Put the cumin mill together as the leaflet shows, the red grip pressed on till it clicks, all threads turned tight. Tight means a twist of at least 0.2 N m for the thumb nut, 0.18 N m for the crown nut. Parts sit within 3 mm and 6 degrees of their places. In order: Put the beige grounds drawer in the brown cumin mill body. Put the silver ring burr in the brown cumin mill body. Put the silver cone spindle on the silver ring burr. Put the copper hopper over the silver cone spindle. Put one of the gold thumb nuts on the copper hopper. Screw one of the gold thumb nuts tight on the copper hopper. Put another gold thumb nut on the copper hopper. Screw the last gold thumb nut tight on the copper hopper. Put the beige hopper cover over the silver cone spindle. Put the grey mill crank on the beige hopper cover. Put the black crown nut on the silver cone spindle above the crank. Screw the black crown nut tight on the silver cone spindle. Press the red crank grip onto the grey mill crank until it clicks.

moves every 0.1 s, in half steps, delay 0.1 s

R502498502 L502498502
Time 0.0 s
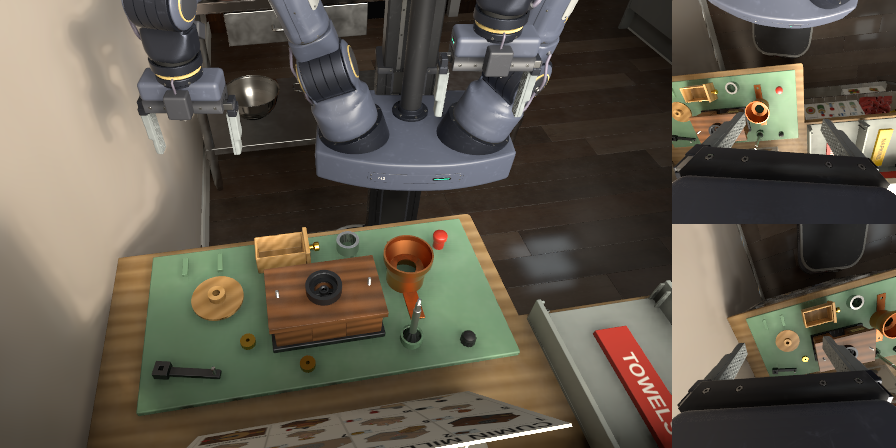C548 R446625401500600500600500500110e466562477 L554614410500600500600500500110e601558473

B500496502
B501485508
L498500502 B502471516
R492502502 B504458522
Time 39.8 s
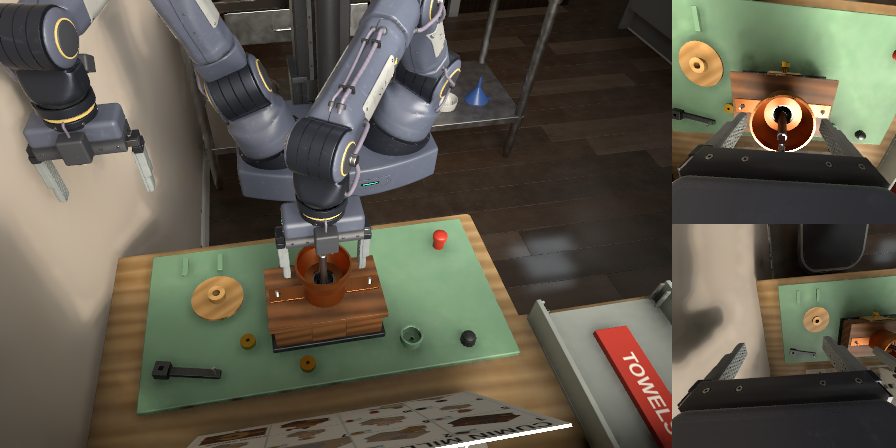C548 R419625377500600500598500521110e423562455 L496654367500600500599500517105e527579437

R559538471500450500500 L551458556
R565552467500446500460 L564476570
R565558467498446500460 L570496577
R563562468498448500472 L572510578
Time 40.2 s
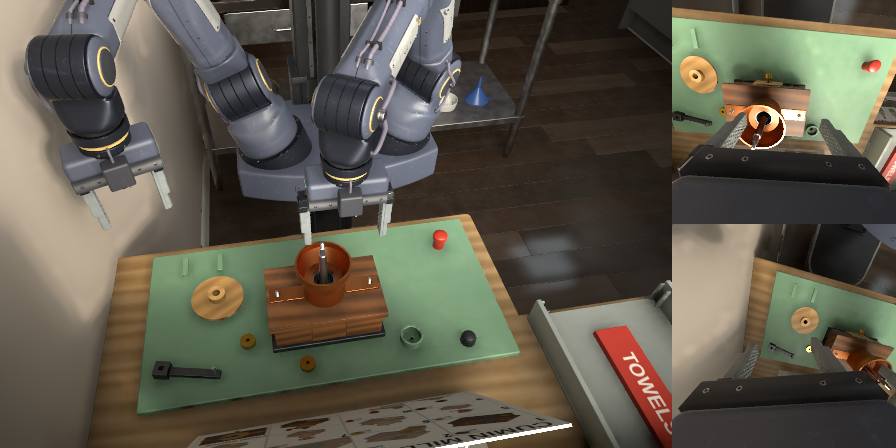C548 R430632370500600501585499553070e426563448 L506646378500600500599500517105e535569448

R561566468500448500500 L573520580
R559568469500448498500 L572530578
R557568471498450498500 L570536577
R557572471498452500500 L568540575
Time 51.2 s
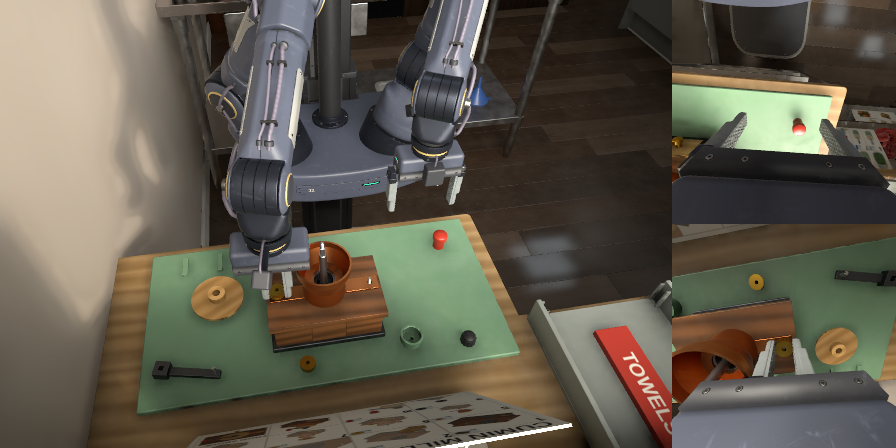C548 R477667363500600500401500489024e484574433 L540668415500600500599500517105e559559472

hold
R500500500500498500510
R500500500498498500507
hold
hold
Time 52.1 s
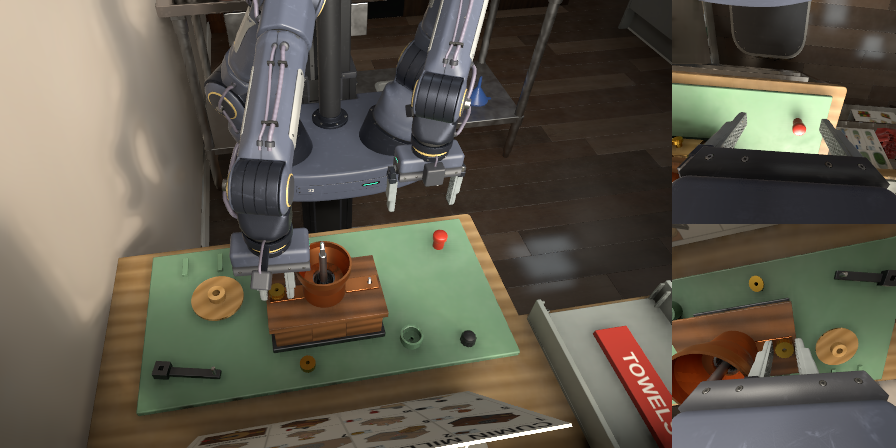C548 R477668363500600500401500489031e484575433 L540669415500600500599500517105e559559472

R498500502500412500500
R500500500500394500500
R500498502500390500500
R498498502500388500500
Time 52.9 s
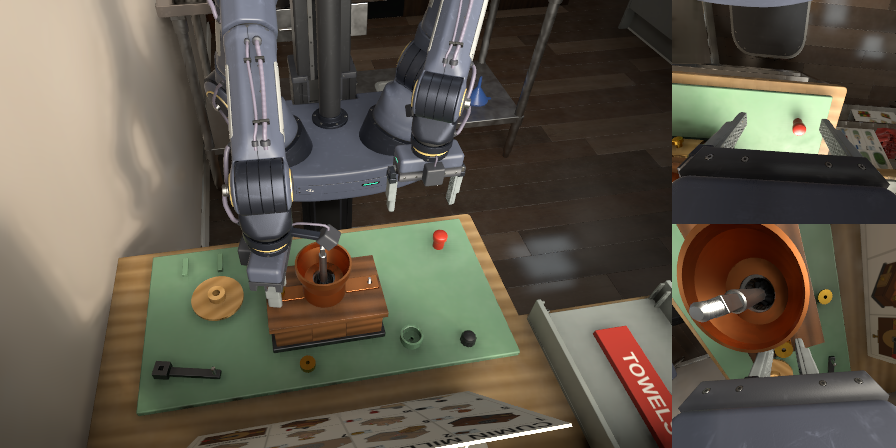C548 R477668363500600500504500400031e468570431 L540668415500600500599500517105e559559472

R498498502500390500500
R498500502500390500500
R500500502500392500500
R500498502502390500500
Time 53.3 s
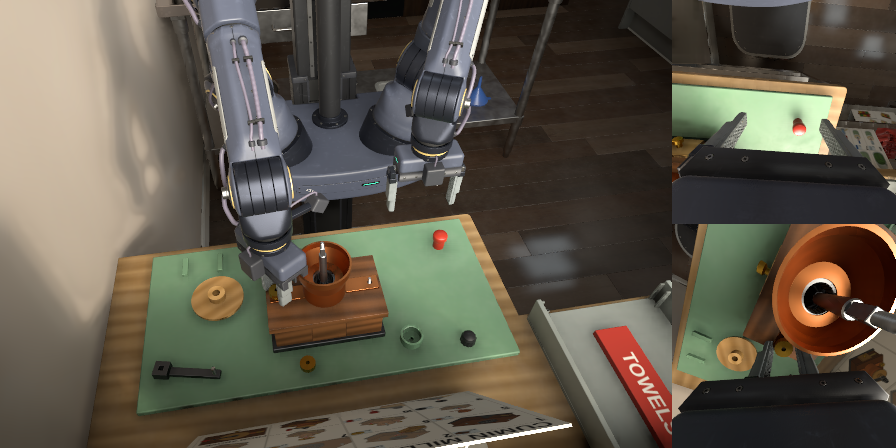C548 R477668363500600500577500436031e460569429 L540669415500600500599500517105e559559472

R498498502502390500500
R498498502500388500500
R500498502500390500500
R500498502500390500500
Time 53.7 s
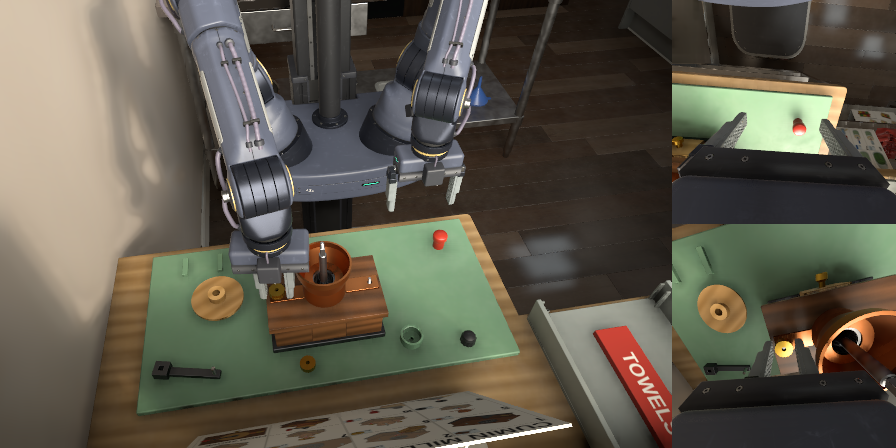C548 R477668363500600500599500515031e452570427 L540668415500600500599500517105e559559472

R500500502500390498500
R500500502500392500500
R500498502500388500500
R500498502500390500500
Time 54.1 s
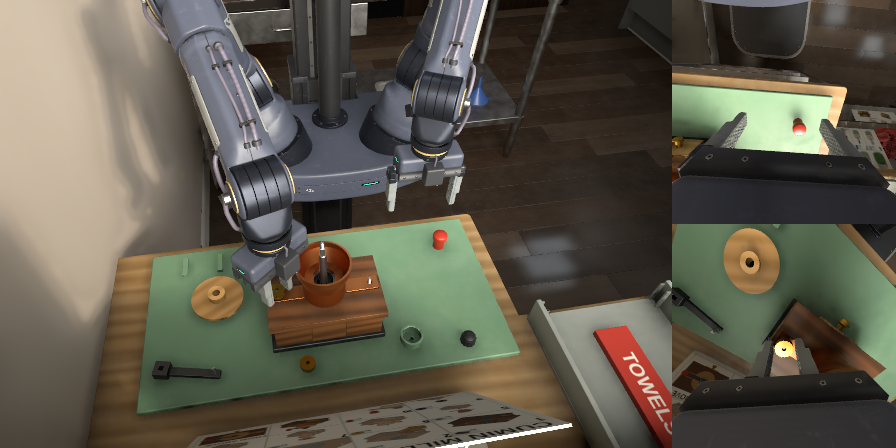C548 R477668363500600500556500583031e446571425 L540668415500600500599500517105e559559472

R498498502500388500500
R500500502500388500500
R500500502500390500500
R500498502500388500500
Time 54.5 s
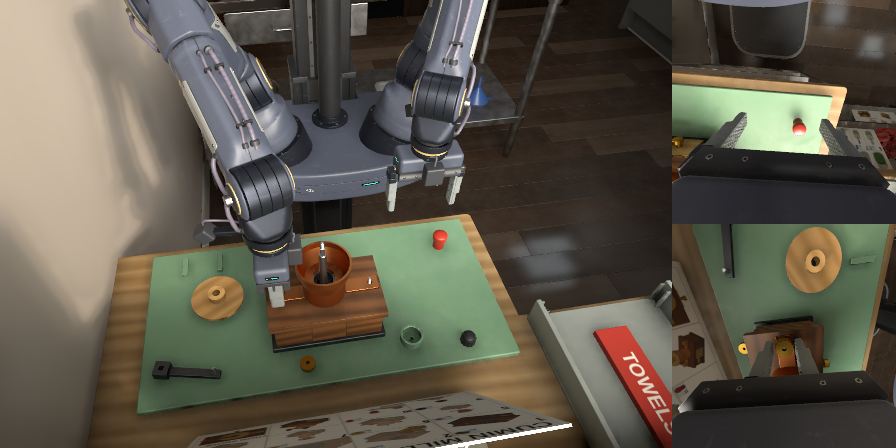C548 R477668363500600500475500597031e441573423 L540668415500600500599500517105e559559472

R500498502500388500500e482508494
R500498502500392498500
R500500502500388500500
R498500502500392500500
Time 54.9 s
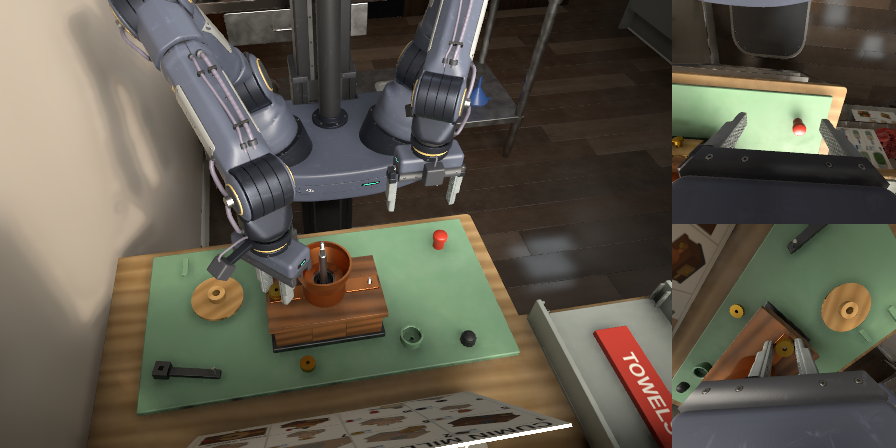C548 R477667363500600500411500546031e436575421 L540668415500600500599500517105e559559472

R500498502500388500500
R500498502500388500500
R500498502500398500469
R500498502500438498500
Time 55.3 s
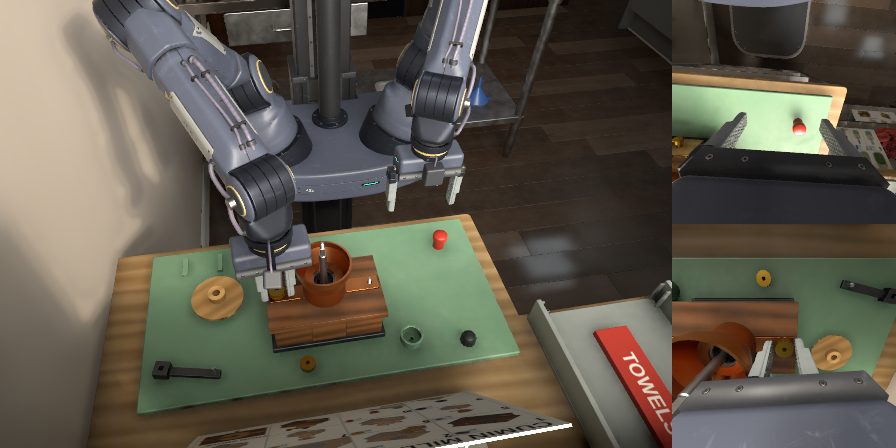C548 R477668363500600500407500464031e431578419 L540668415500600500599500517105e559559472

R500498502500478500500
R498500502500496500500
hold
hold
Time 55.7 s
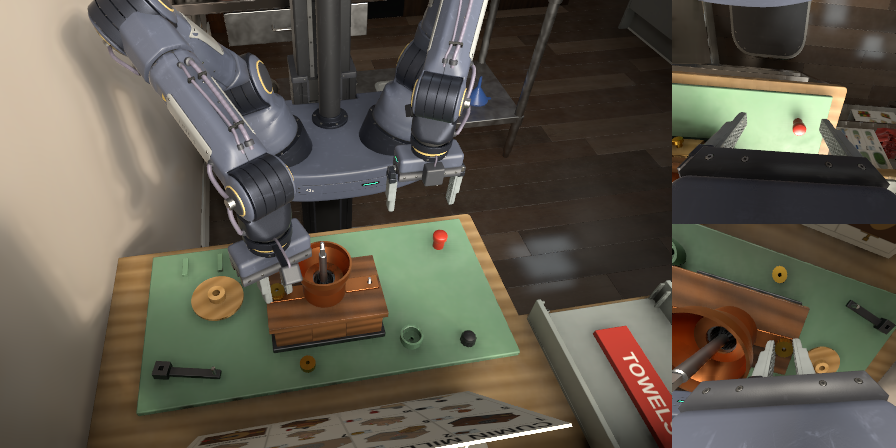C548 R477667363500600500415500447025e430579418 L540668415500600500599500517105e559559472

R500500502500508500500
R500500502500548500500
R500500502500590500500
R500500502500606500500
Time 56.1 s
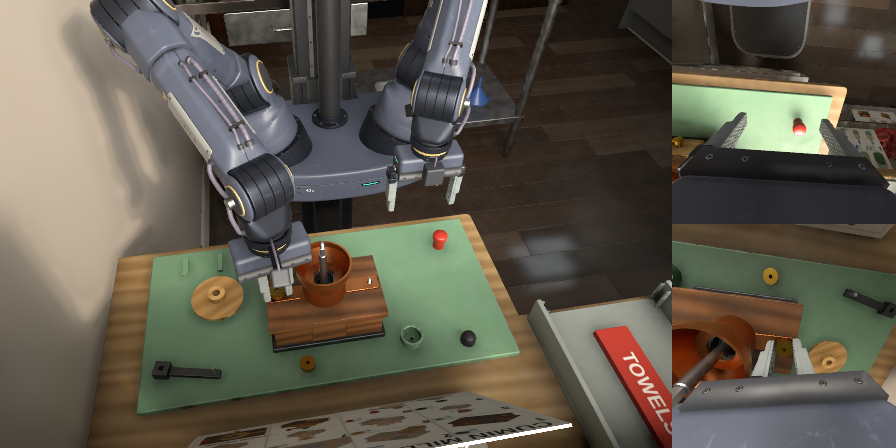C548 R477667363500600500404500471025e431578419 L540668415500600500599500517105e559559472

R500500502500610500500
R500500502500612500500
R500500502500610500500
R500500502500612500500
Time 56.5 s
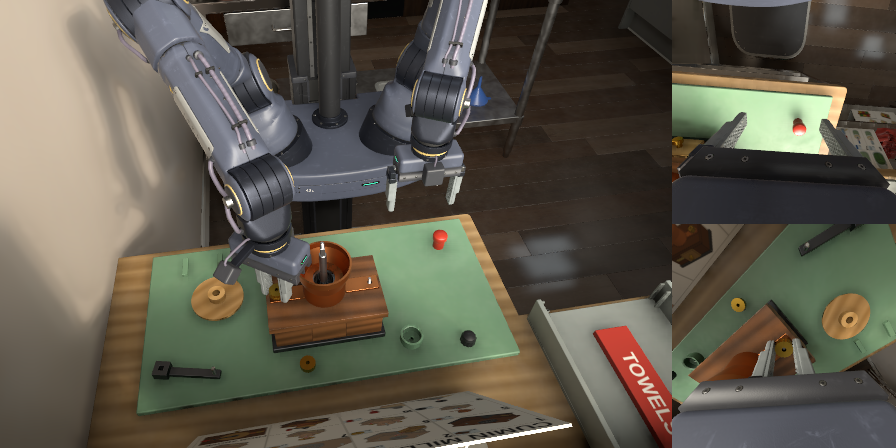C548 R477668363500600500414500551025e435576420 L540669415500600500599500517105e559559472

R500500502500612500500
R500500502500612500500
R502500502500612500500
R502500502500610500500
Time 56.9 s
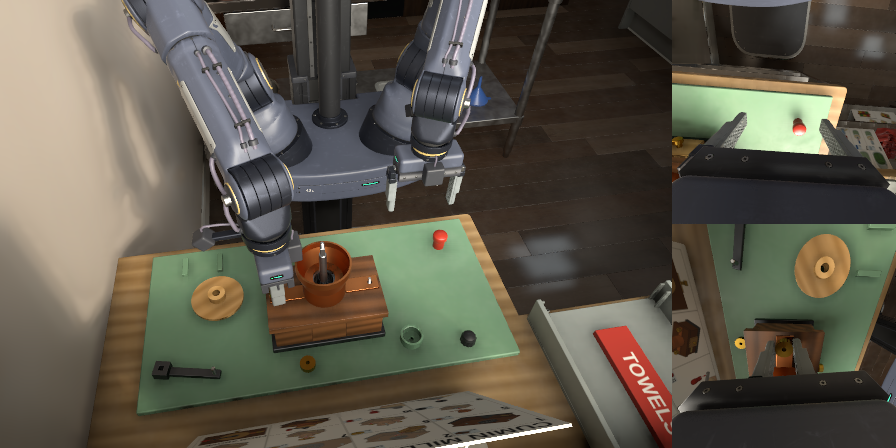C548 R476668363500600500482500598025e440573422 L540668415500600500599500517105e559559472

R502500502500610500500
R502500502500610500500
R502500502500610500500e535492509
R502500502500610500500
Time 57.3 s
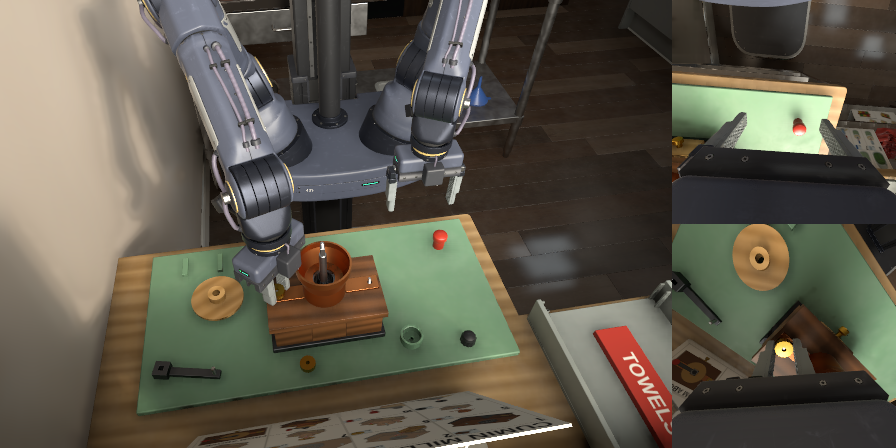C548 R476668363500600500561500580025e445571424 L540668415500600500599500517105e559559472

R502500500500614500500
R502500500500610500500
R500500500500610500500
R500500500500610500500
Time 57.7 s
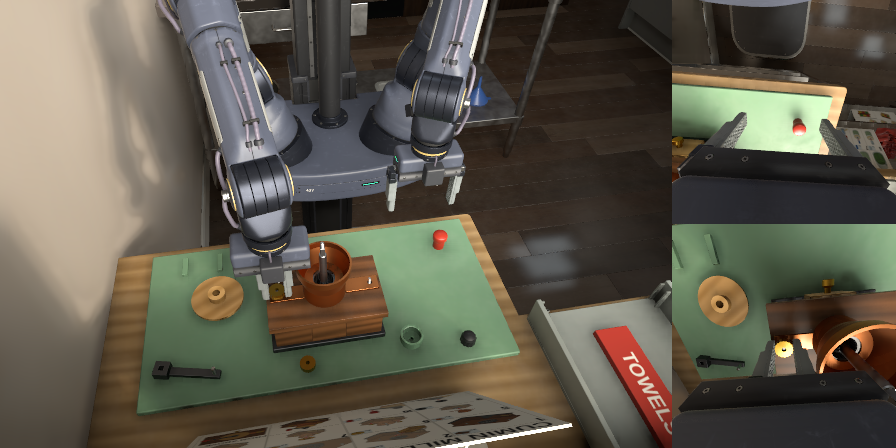C548 R477668363500600500600500506025e452570427 L540668415500600500599500517105e559559472

R500500500500610500500
R500500500500612500500
R500500500500612500500
R500500500500610500500
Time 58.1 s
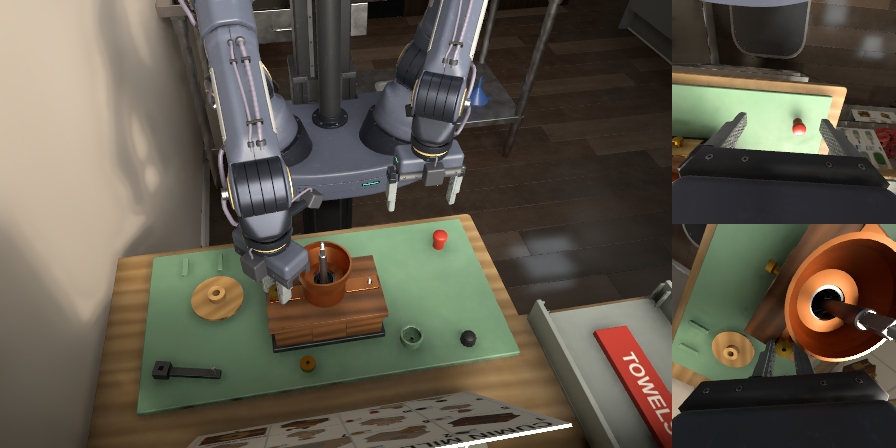C548 R477668363500600500571500430025e459569428 L540668415500600500599500517105e559559472

R500500500500612500500
R500500500500612502500
R500500502500612502500
R500500502500612500500
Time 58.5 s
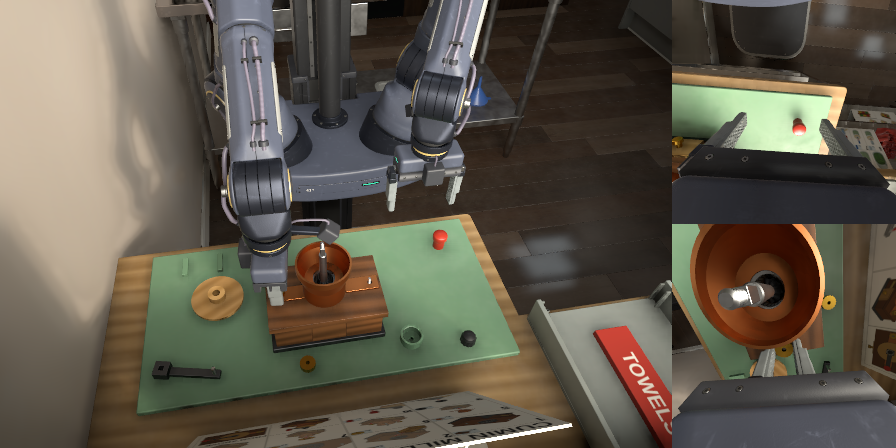C548 R477668363500600500494500400025e467570430 L540668415500600500599500517105e559559472

R500500502500610500500
R500500502500610500500
R500500502500610500500e553518507
R500500502500610502500
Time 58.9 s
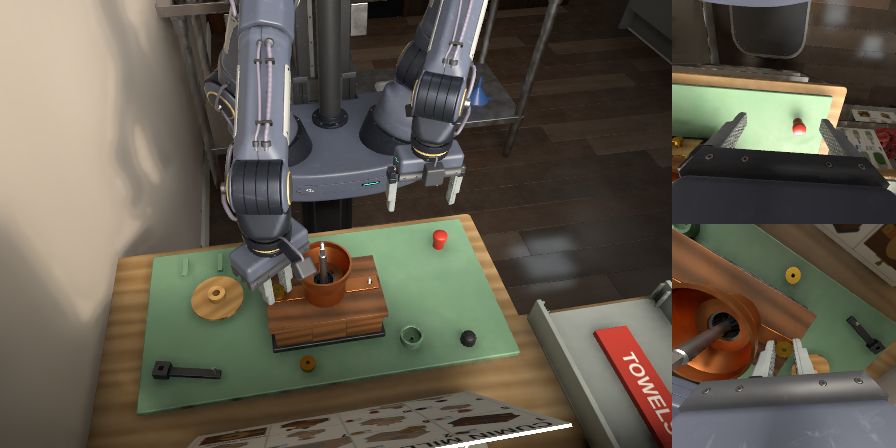C548 R477668363500600500422500437025e476571432 L540669415500600500599500517105e559559472

R500500502500604502500e562528505
R500500502500564500500e550522503
R500500502500520500500
hold
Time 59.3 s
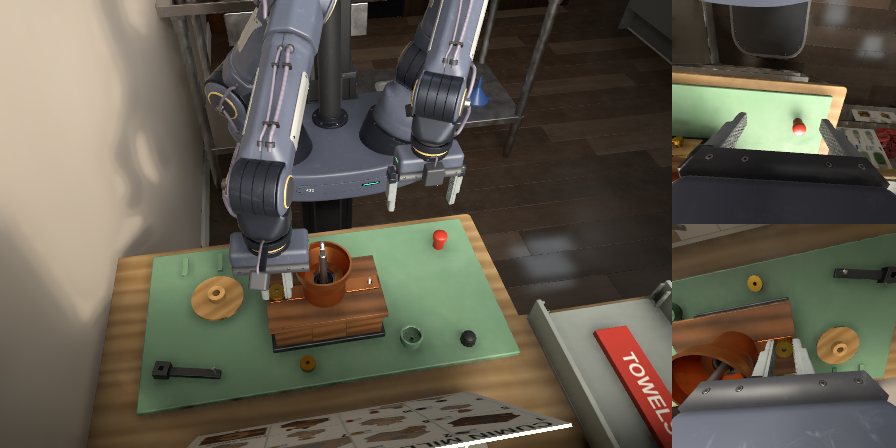C548 R477668363500600500400500492025e487576433 L540668415500600500599500517105e559559472

R500500502500500500500
hold
R500500502500500500510
R500500502500500500506
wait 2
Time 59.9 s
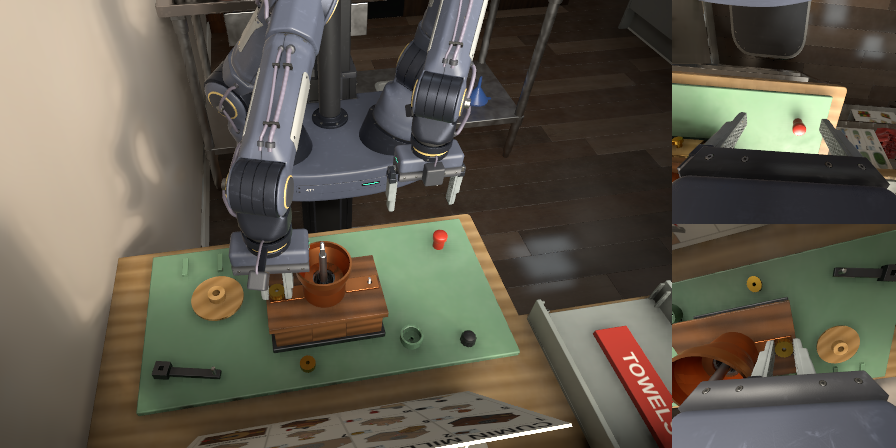C548 R477668363500600500400500493033e488576433 L540669415500600500599500517105e559559472

R498498502500492500500
R498498502500450500500
R498498502500406500500
R498498502500388500500
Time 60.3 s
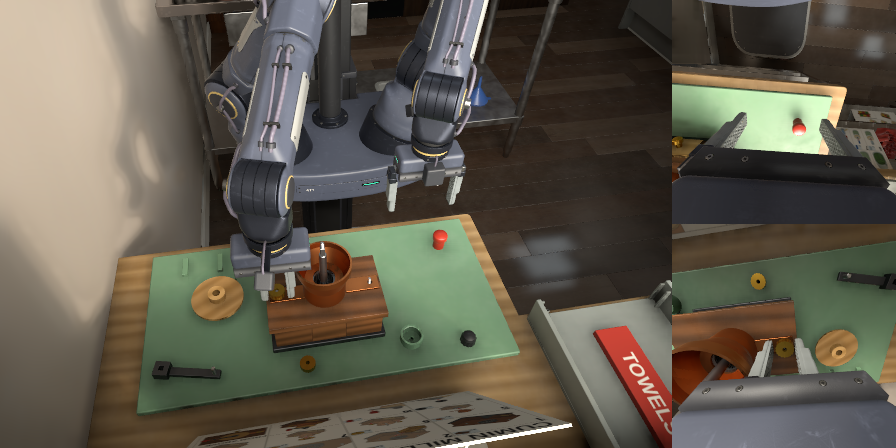C548 R477668363500600500403500477031e486576433 L540669415500600500599500517105e559559472

R498498502498384500500
R498498500498382500500
R500498502500382500500
R500498502502384500500
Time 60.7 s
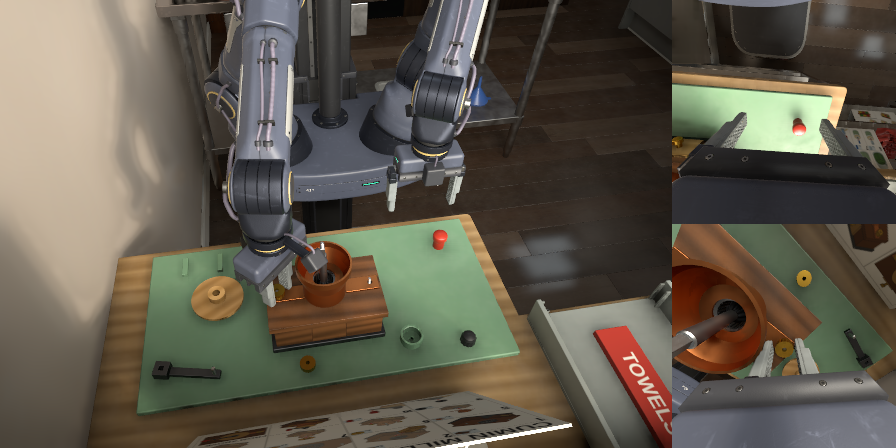C548 R477668363500600500454499411031e476571432 L540668415500600500599500517105e559559472

R498498502500386500500
R498500502500384500500
R498500502500384500500
R500498500500384500500
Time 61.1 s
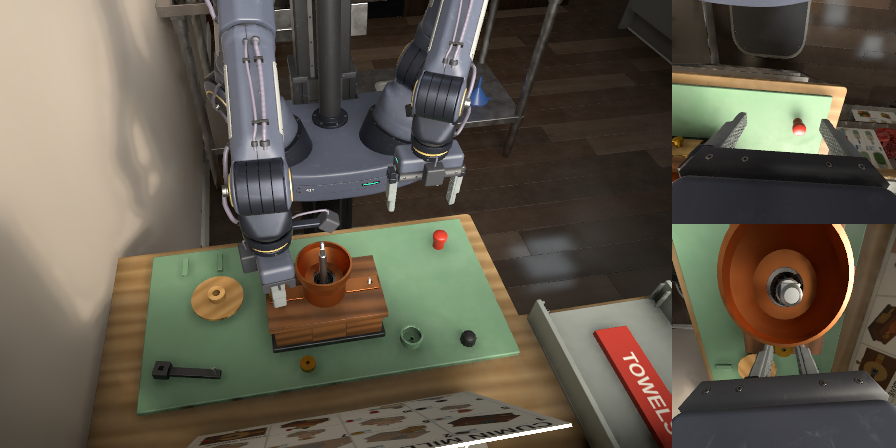C548 R477668363500600500539500408031e466569430 L540668415500600500599500517105e559559472

R500498502500382500500
R500498502502382500500
R498500502502386500500
R498498502500386498500
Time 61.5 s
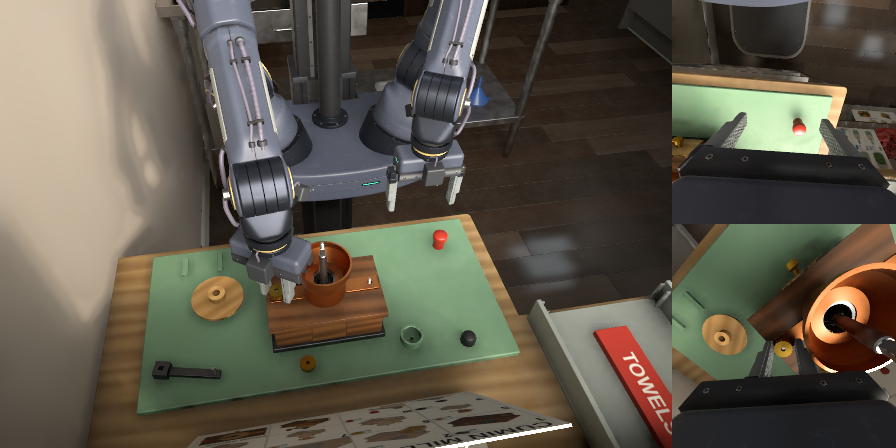C548 R477668363500600500596500473031e457569428 L540668415500600500599500517105e559559472

R500498502500384498500
R500498502500384500500
R500498502500384500500
R500498502500386500500e480506492
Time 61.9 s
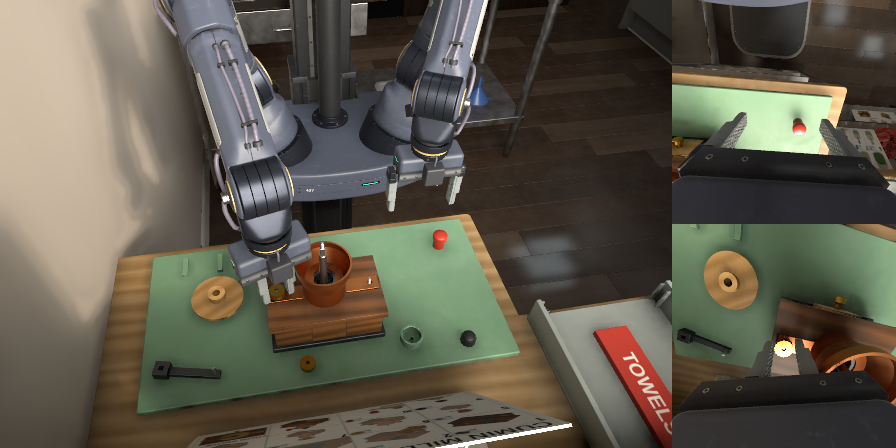C548 R477668363500600500582500557031e449570425 L540668415500600500599500517105e559559472

R498500502498382500500
R498500502498382500500
R500500502500384500500
R500498502500384500500
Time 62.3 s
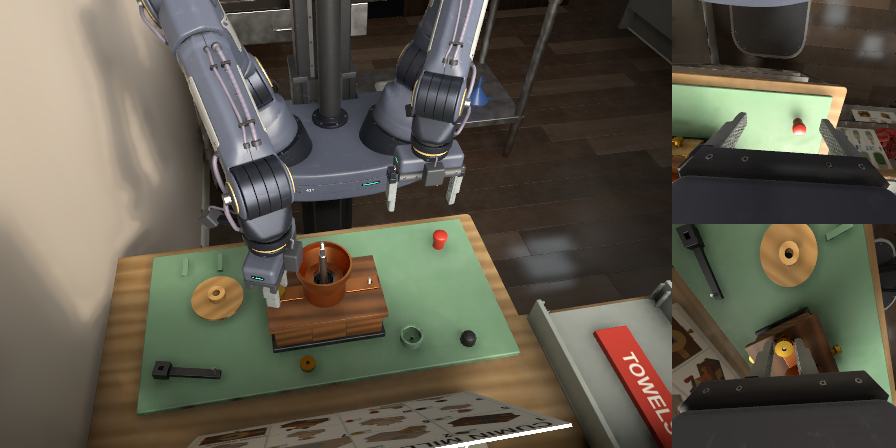C548 R477668363500600500508500600031e444572424 L540668415500600500599500517105e559559472

R500498502500382500500
R498498502500384500500
R500500502500382500500
R500500502500384500500
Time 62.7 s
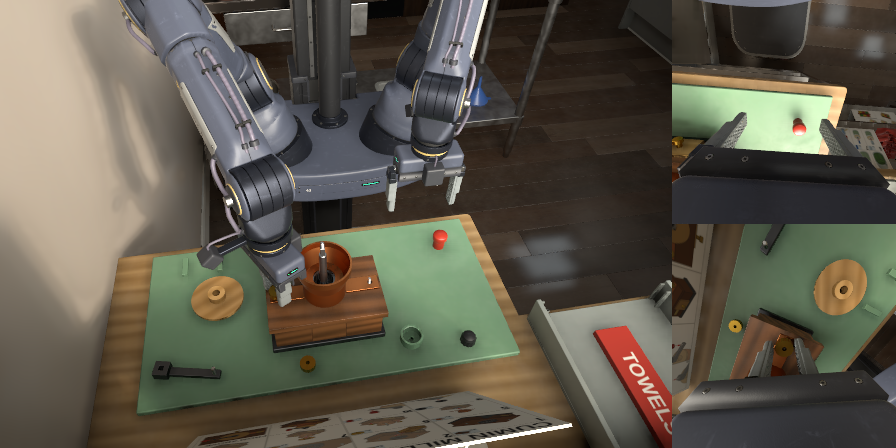C548 R477668363500600500428500570031e438574422 L540668415500600500599500517105e559559472

R500498502500386500500
R498498502500384500500
R500498502500392500469
R500500502500432500500
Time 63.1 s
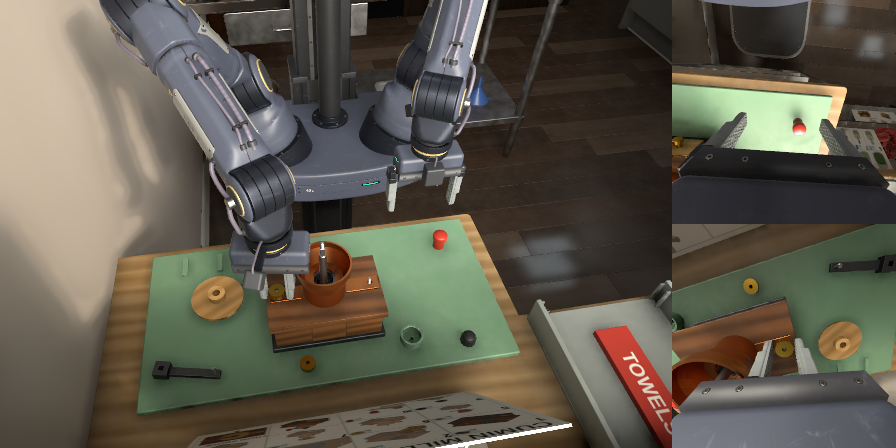C548 R477668363500600500401500490031e433577419 L540668415500600500599500517105e559559472

R500498502500476500500
R500498502
R500498502500508498500
R500498502500548498500
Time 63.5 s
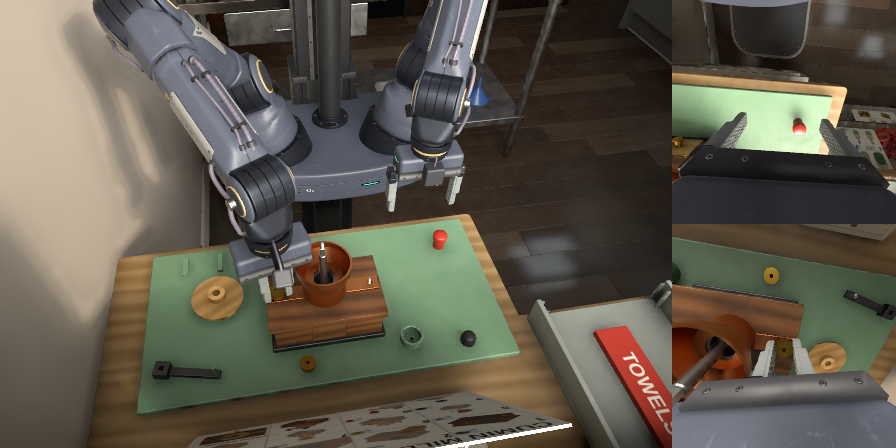C548 R477668363499600500408500460024e432578419 L540669415500600500599500517105e559559472

R500498502500590500500
R500498502500608500500
R500498502500612500500
R500498502500614500500
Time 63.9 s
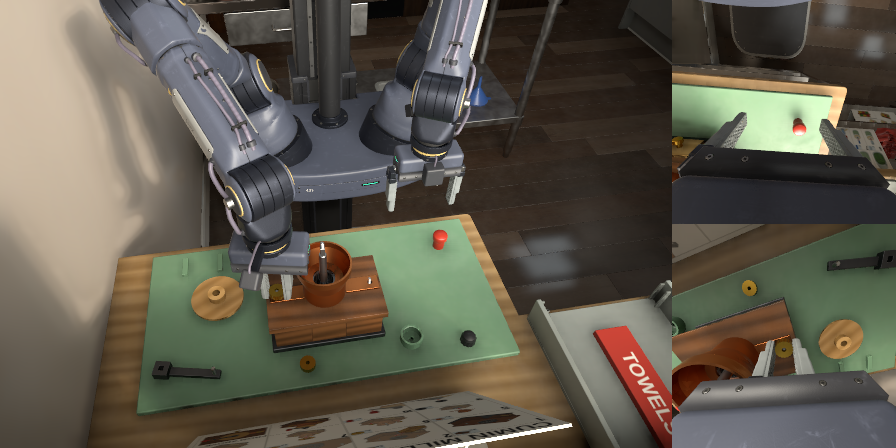C548 R477668363500600500401500515024e434576420 L540668415500600500599500517105e559559472

R500498502500612500500e531488510
R500498502500612500500
R500498502500612500500
R502498502500610500500
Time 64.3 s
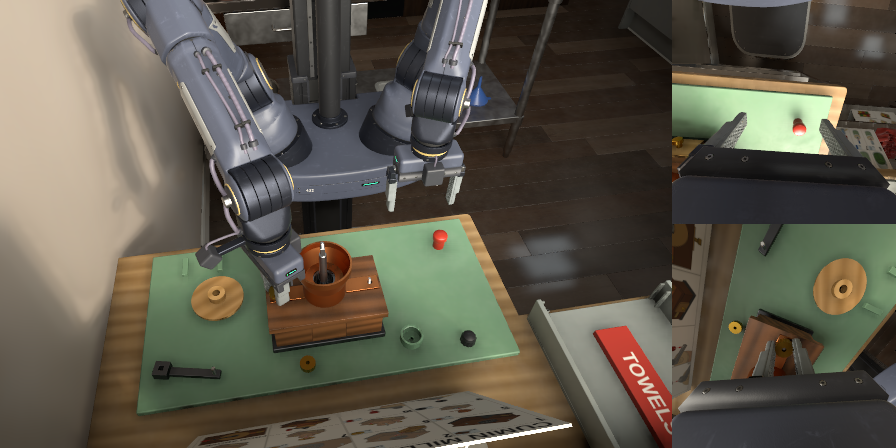C548 R476668363500600500447500585024e440573423 L540669415500600500599500517105e559559472

R502498502500612500500
R502498502500612500500
R502498502500614500500
R502498502500612500500
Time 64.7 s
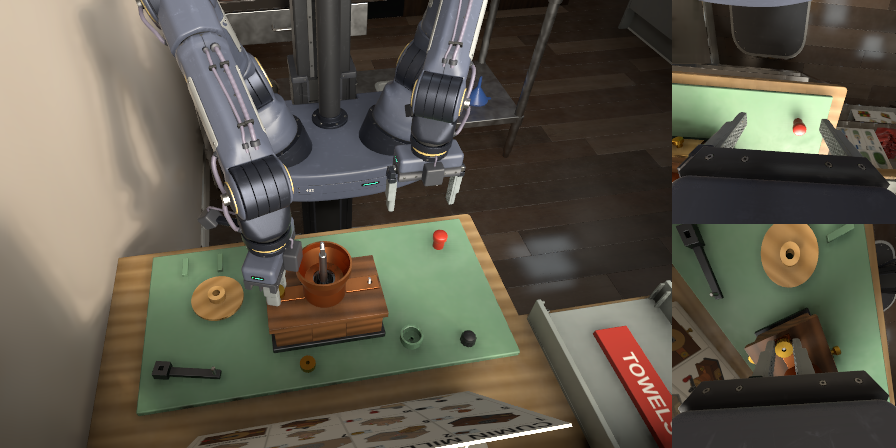C548 R476668363500600500528500596024e445571424 L540668415500600500599500517105e559559472

R502498502500614500500
R502498502500612500500
R502498500500610500500
R500498500500610500500
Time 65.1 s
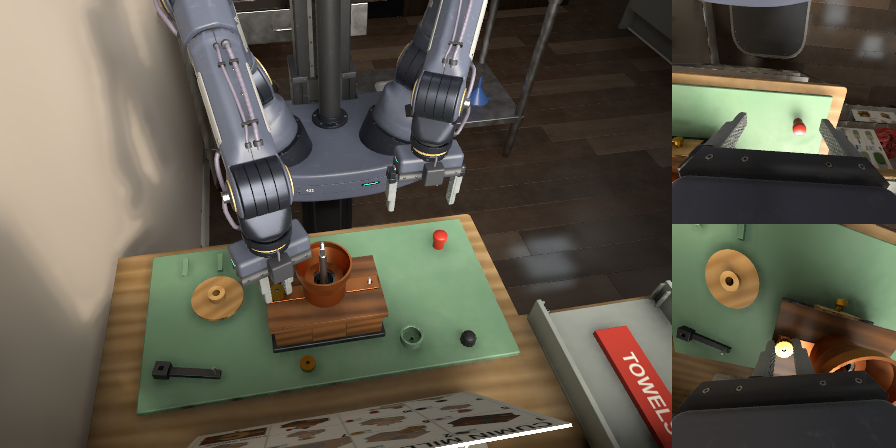C548 R477668363500600500591500541024e451570426 L540668415500600500599500517105e559559472

R500498500500612500500
R500498500500614500500e541498508
R500498500500612500500
R500498500498612500500
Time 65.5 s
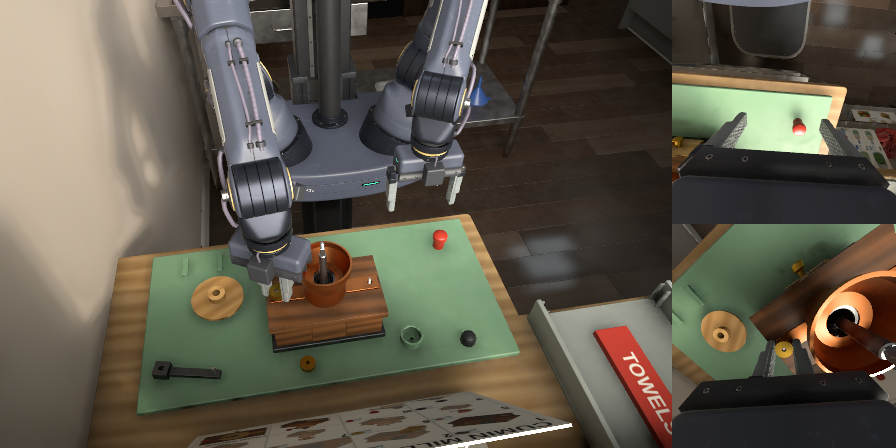C548 R477668363500600500591500459024e459569428 L540668415500600500599500517105e559559472

R500498500498614500500
R500498500500614500500
R500498500500612500500
R500498502500612502500
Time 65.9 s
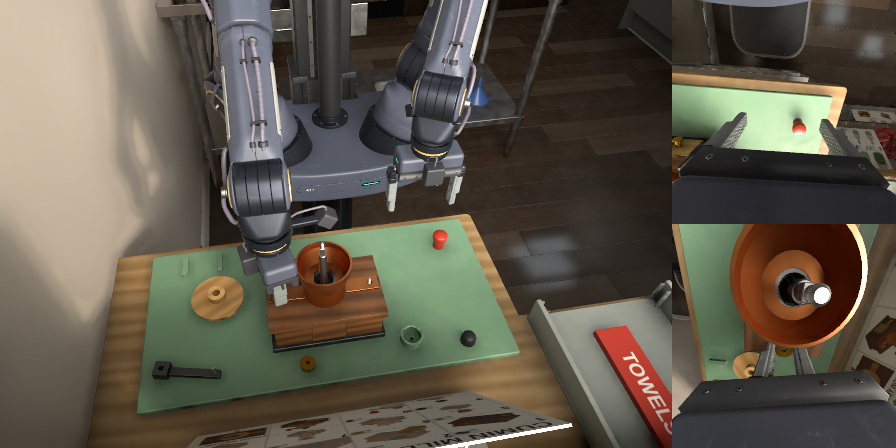C548 R477668363500600500529500404024e467570430 L540669415500600500599500517105e559559472

R500498502500612502500
R500498502500612500500
R498498502500608500500
R498498502500578500500
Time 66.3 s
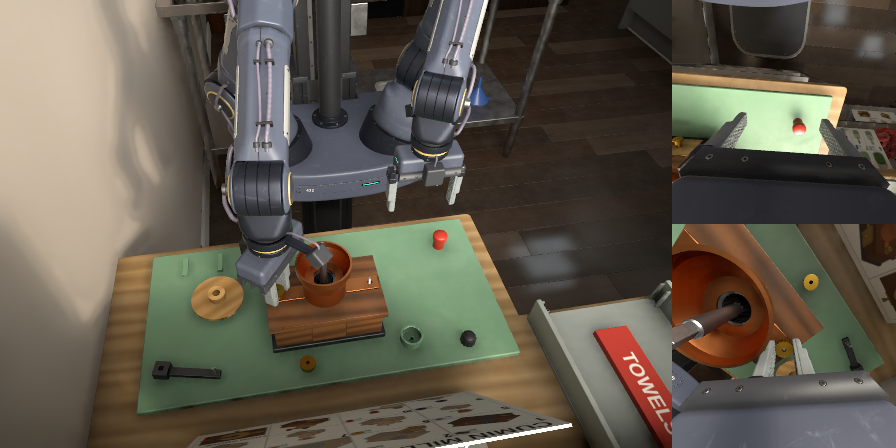C548 R477668363500600500447500415024e476572432 L540669415500600500599500517105e559559472

R498498502500550500500
R498498502500526500500
hold
hold
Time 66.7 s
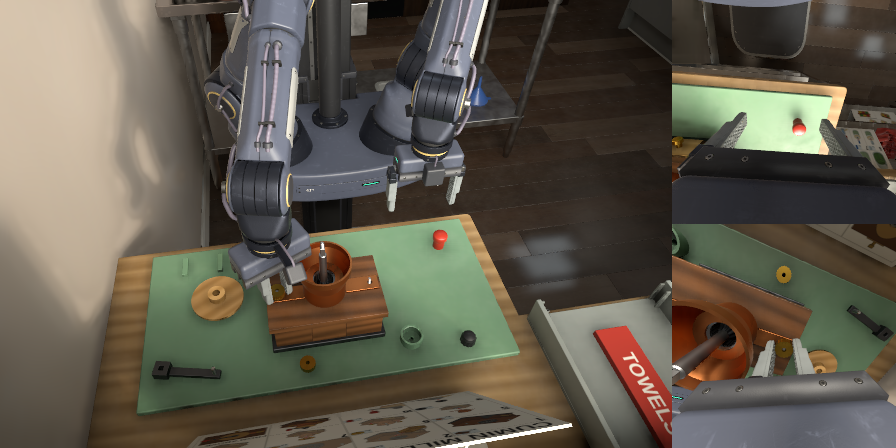C548 R477668363500600500418500443025e480573432 L540668415500600500599500517105e559559472

R500500502500502500510
R500500502500502500506
hold
hold
hold
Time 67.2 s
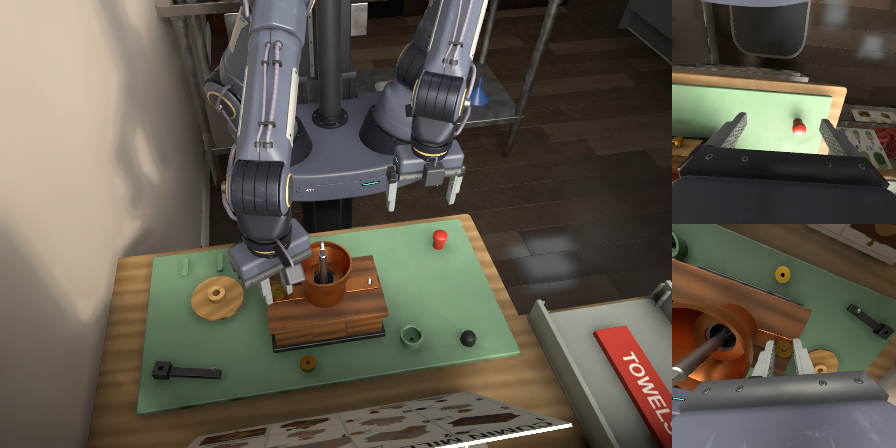C548 R477668363500600500418500443031e480573432 L540669415500600500599500517105e559559472

R498498502
hold
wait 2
R498476502
R498450502
